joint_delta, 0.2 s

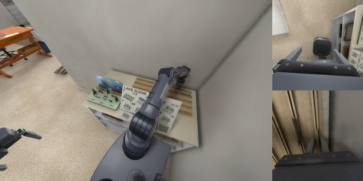R joints 87 58 -32 39 35 65 58, -13 -823 861, 1 -6 -100, 22 -97 6, 22. L joints -30 16 -12 96 -16 76 23, 420 150 1153, 0 0 -100, 0 -100 0, 110. Torso joints 582. Base. Head -58 52. Camera 11 -66 1589, 33 -52 -79, -85 -53 0

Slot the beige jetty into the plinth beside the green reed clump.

R501504501496500499501500
